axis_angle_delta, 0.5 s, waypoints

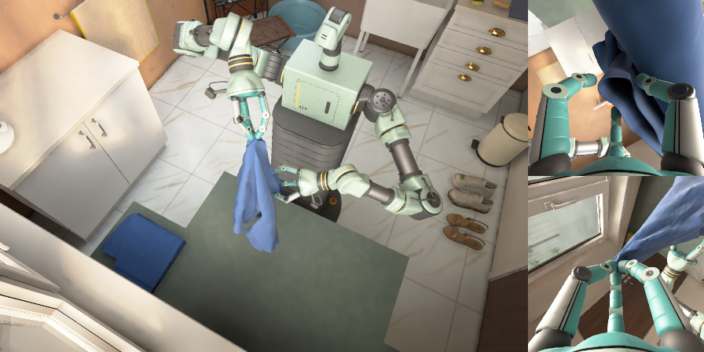R 510 -33 1530, 60 50 -62, -80 33 -50, 3, tips 0 -6 147, 7 8 148, -9 6 147. L 449 17 1208, 28 -86 -43, 95 30 0, 63, tips 0 40 147, 34 -20 147, -34 -20 147. Base. Camera 932 217 2183, -44 -23 -87, -46 89 0

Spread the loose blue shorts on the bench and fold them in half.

right position: 0.0 0.0 0.1; rotation: 0.40 -0.91 0.05 0.1; gripper: 4.1; thumb: 0.0 2.9 -2.2; index: -3.5 -2.4 -3.5; middle: 3.6 -2.1 -3.2
left position: 0.1 -0.5 -0.2; rotation: -0.19 -0.16 0.97 0.1; gripper: 5.3; thumb: 0.0 -0.5 0.0; index: -0.5 0.3 0.0; middle: 0.5 0.3 0.0
base: 0.0 0.0 0.0
